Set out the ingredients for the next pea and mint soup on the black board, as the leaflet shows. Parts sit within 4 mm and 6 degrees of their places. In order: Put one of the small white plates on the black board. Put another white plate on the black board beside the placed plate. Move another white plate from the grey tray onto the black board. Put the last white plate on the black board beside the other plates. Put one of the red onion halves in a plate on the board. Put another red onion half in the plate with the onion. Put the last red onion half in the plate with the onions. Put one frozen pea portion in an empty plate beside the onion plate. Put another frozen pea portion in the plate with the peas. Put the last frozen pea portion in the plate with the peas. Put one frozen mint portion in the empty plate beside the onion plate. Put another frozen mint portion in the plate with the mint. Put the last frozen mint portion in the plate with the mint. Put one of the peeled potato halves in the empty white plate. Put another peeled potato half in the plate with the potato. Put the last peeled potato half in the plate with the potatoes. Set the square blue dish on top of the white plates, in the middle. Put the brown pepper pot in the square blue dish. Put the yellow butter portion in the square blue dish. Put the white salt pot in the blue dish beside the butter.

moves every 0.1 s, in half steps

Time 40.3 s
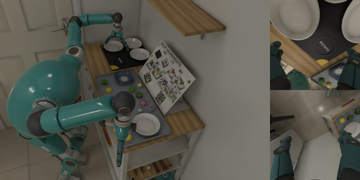C544 R498683361500600500511500599126t500425646i512574647m488574647e429655363 L481735606500600501591501459126t500593634i512408635m488408635e407691609

L536500392e542492506
L537502390e551490505
L537502390498500499500e563490502
L536500392
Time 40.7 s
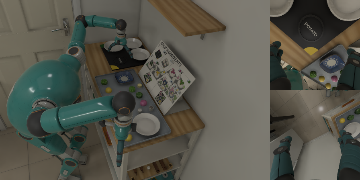C544 R498683361500600500511500599126t500425646i512574647m488574647e429655363 L487736585500600501591501459126t500593634i512408635m488408635e418689609

L536498392
L534500391
L534502391
L536500392498500499500
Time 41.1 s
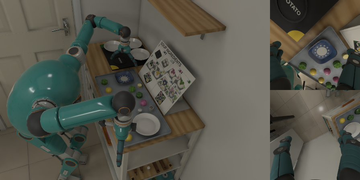C544 R498683361500600500511500599126t500425646i512574647m488574647e429655363 L494735562500600501591501459126t500593634i512408635m488408635e436686607

L535500389
L535500389e600484460
L536500392e599482451
L536500392e595484443
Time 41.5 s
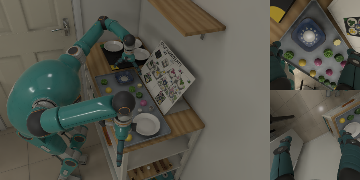C544 R498683361500600500511500599126t500425646i512574647m488574647e429655363 L502735536500600501591501459126t500593634i512408635m488408635e458682598

L534502391e591488438
L534500391e588488426
L534498391e581490422
L534500391498500499500e574494417
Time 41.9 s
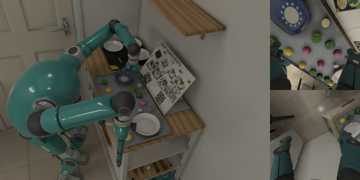C544 R498683361500600500511500599126t500425646i512574647m488574647e429655363 L509735512499600501591501459126t500593634i512408635m488408635e477680582

L534500391e565492412
L534500391
L534500391
L534500393
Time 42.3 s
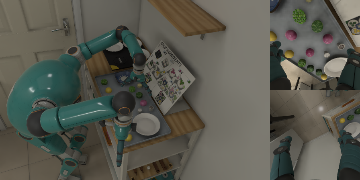C544 R498683361500600500511500599126t500425646i512574647m488574647e429655363 L515735492499600500591501459126t500593634i512408635m488408635e490679561

L534500393
L534500393
L534502391
L536502392
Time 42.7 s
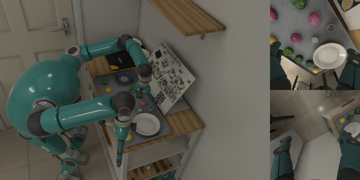C544 R498683361500600500511500599126t500425646i512574647m488574647e429655363 L523735465499600500591501459126t500593634i512408635m488408635e497680538

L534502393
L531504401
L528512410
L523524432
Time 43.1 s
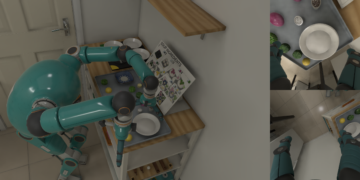C544 R498683361500600500511500599126t500425646i512574647m488574647e429655363 L529737445499600500591501459126t500593634i512408635m488408635e496684513

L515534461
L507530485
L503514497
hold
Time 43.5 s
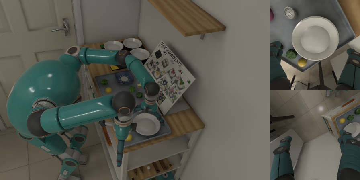C544 R498683361500600500511500599126t500425646i512574647m488574647e429655363 L531742441500600500591500459126t500593634i512408635m488408635e496687507

L500500500
hold
hold
L523506501t500504497i500496498m500496498
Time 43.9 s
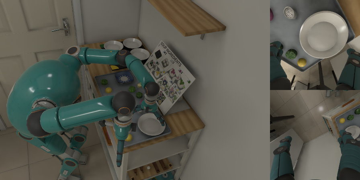C544 R498683361500600500511500599126t500425646i512574647m488574647e429655363 L531742441500600500591500459126t500593634i512408635m488408635e496687507

L543516504
L539536503t500503497
L521552501
L508550501
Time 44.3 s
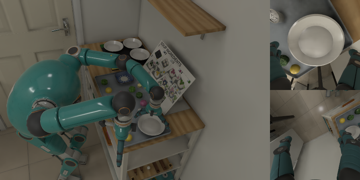C544 R498683361500600500511500599126t500425646i512574647m488574647e429655363 L538749441500600500591500459126t500596631i512405633m488404633e495693503

L502536501
L500520500
hold
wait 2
Lt500491507i500508505m500508505
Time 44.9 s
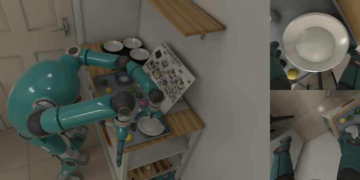C544 R498683361500600500511500599126t500425646i512574647m488574647e429655363 L538754442500600500591500459126t500597631i512405633m488404633e496695503

Lt500488510i500512508m500512508
Lt500488509
Li500512507m500511507
Lt500496502i500502501m500502501
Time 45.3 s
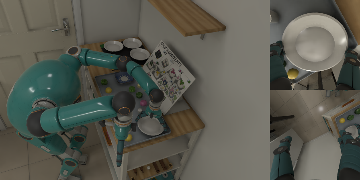C544 R498683361500600500511500599126t500425646i512574647m488574647e429655363 L538754442500600500591500459126t500587638i512413639m488413639e496695503

Lt500492504i500504502m500504502
Lt500488506i500507503m500507503
Li500508504
L500500500t500488506i500509504m500509504
L500496500
L500494500
L500490500
L500486500
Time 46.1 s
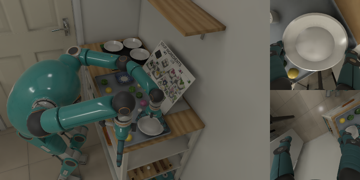C544 R498683361500600500511500599126t500425646i512574647m488574647e429655363 L538753442500600500591500459126t500587638i512414639m488414639e496695503

L500482500
L500474500
L500460500
L496444511
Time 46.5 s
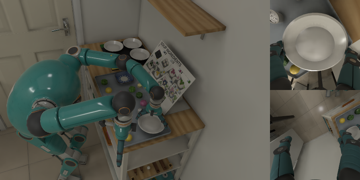C544 R498683361500600500511500599126t500425646i512574647m488574647e429655363 L538748442500600500591500459126t500587638i512414639m488414639e495692503

L490432530
L481438557e507448572
L473458582e511458607
L467480599e509474623
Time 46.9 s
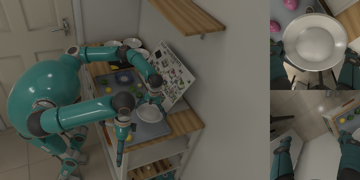C544 R498683361500600500511500599126t500425646i512574647m488574647e429655363 L535736453501600500591499459126t500587638i512414639m488414639e497683517

L464494602e502482619
L463498604
L463500604
L465500604
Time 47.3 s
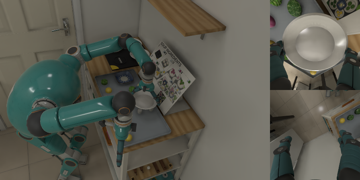C544 R498683361500600500511500599126t500425646i512574647m488574647e429655363 L527735475500600500591499459126t500587638i512414639m488414639e496680543

L465500604
L464498602
L464498602
L464498602502500501500
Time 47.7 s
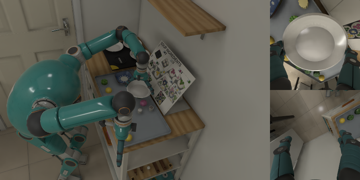C544 R498683361500600500511500599126t500425646i512574647m488574647e429655363 L520735497500600500591500459126t500587638i512414639m488414639e489680566

L465498604e443500588
L466498602e436498584
L466498602e431504580
L463498604e424506576
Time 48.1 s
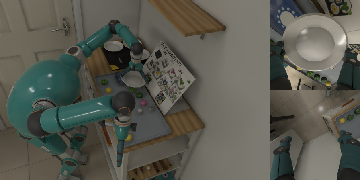C544 R498683361500600500511500599126t500425646i512574647m488574647e429654363 L512735519500600500591500459126t500587638i512414639m488414639e475680584

L463498604e420508570
L464498602
L464498602
L465500604
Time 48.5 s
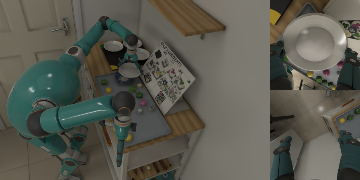C544 R498683361500600500511500599126t500425646i512574647m488574647e429654363 L505735542500600500591500459126t500587638i512414639m488414639e457683599

L465498604502498501500
L463498604
L463498604
L463498604
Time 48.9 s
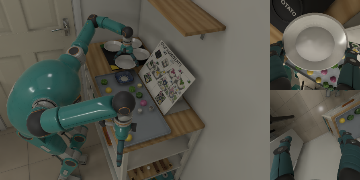C544 R498683361500600500511500599126t500425646i512574647m488574647e429655363 L497735564500600500592500460126t500587638i512414639m488414639e437685607

L463498604e419518515
L464502602
L464508600
L468520588
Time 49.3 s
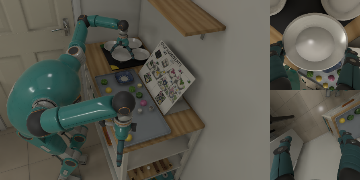C544 R498683361500600500511500599126t500425646i512574647m488574647e429655363 L490736586500600500592500460126t500587638i512414639m488414639e420688609

L478536564502500501500
L487542540
L494538517i500509505m500507504e487506500
L499526504e497508501
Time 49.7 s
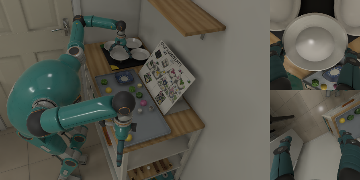C544 R498683361500600500511500599126t500425646i512574647m488574647e429655363 L487744596500600500592500460126t500587638i512414639m488414639e413689609

L501512498
hold
hold
hold
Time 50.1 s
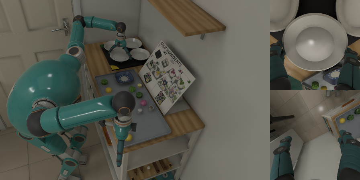C544 R498683361500600500511500599126t500425646i512574647m488574647e429655363 L487746596500600500592500460126t500587638i512414639m488414639e413690609

L500512500
L499526502
L499528502
L499520502
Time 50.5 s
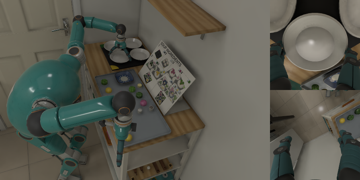C544 R498683361500600500511500599126t500425646i512574647m488574647e429655363 L487750596500600500592500460126t500587638i512414639m488414639e413689609

L500510500
hold
hold
L500502500t500494503i500505502m500504502
Lt500499500i500500501m500500501
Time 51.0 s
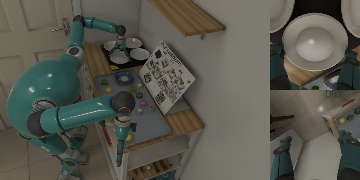C544 R498683361500600500511500599126t500425646i512574647m488574647e429655363 L487752596500600500592500460126t500587638i512413639m488413639e413689609

Lt500502499i500499499m500499499
Lt500503498i500498498m500498498
Lt500504497i500497497m500497497
Lt500505496i500495496m500495496
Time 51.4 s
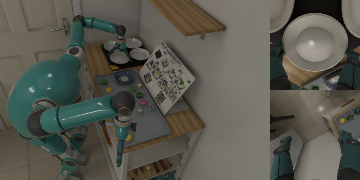C544 R498683361500600500511500599126t500425646i512574647m488574647e429655363 L487752596500600500592500460126t500590636i512411637m488411637e413689609

Lt500503497i500496497
Lm500498498
hold
hold
L500488500i500501500
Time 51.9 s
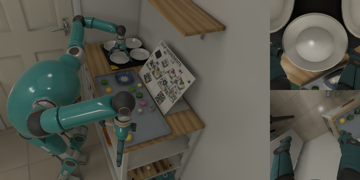C544 R498683361500600500511500599126t500425646i512574647m488574647e429655363 L487752596500600500592500460126t500593633i512407635m488408634e413689609

L500466500
L500450500
L500446500
L500460500
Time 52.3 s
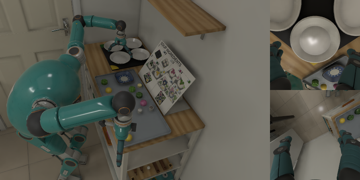C544 R498683361500600500511500599126t500425646i512574647m488574647e429655363 L487742596500600500592500460126t500593633i512409635m488408634e413689609

L500482500
L500496500
hold
hold
L507484485t500493505i500508506m500509506e512504502
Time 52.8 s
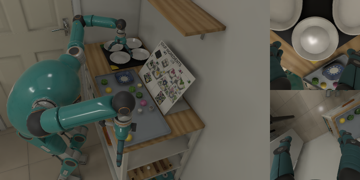C544 R498683361500600500511500599126t500425646i512574647m488574647e429655363 L487740596500600500592500460126t500593633i512409635m488408634e413689609

L514470465t500489508i500511508m500512509e527504503
L525474437t500490508m500512508
L535486415498498499500t500490507i500511507m500511507
L541496402t500489505i500511505m500512505
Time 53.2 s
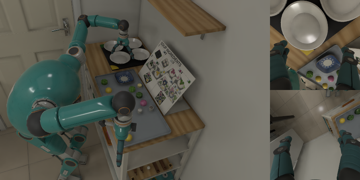C544 R498683361500600500511500599126t500425646i512574647m488574647e429655363 L492735581500600500592500461126t500581643i512421644m488422644e422688609

L543500398t500488504i500511504m500511504
L541500398t500491502i500510502m500510502
L541500398500498500500t500496501i500513501m500513501
L541500398t500498500i500512500m500512500
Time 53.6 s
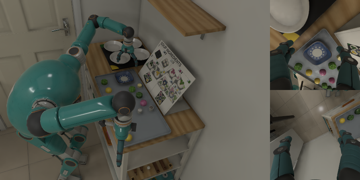C544 R498683361500600500511500599126t500425646i512574647m488574647e429655363 L501735559500600501592500462116t500570646i512436647m488437647e440685606

L543500398498498499500t500495500i500511500m500511500
L542500400t500490500i500511500m500510500e590486458
L540500400498498499500t500490500i500512500m500511500e586482451
L540500400t500490500i500512500m500511500
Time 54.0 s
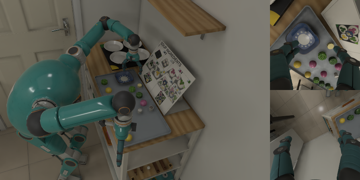C544 R498683361500600500511500599126t500425646i512574647m488574647e429654363 L509735537500600500593500463093t500560646i512450647m488450647e460682597

L540502400t500491500i500511500m500511500
L543500398498498499500t500491500i500510500m500510500
L540500400t500491500i500505500m500505500
L540500400t500491500i500504500m500504500e569494420
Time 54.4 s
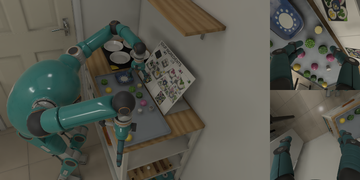C544 R498683361500600500511500599126t500425646i512574647m488574647e429655363 L518735516500600500593500464072t500549646i512460647m488460647e478681582

L540500400500498500500t500490500e562492415
L540502400t500501500i500501500m500501500e555492411
L539504403498498499500t500499499i500504499m500505499e548500413
L536512413t500497500i500501500m500501500
